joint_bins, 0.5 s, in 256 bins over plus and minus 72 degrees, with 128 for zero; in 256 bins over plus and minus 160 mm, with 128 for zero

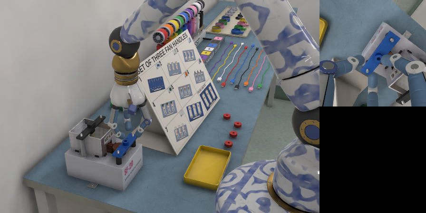R joints 7 34 9 102 -7 45 -11, 528 -2 153, -1 -1 -100, 96 28 -1, 33, tips 0 -24 146, 21 13 147, -21 12 147. Torso joints 589. Base. Camera -33 666 714, 50 -72 -49, -82 -57 0

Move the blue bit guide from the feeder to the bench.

125 130 127 126 128 129 134 58 128 128 128 127 127 128 128 128 128 128 128 128 128
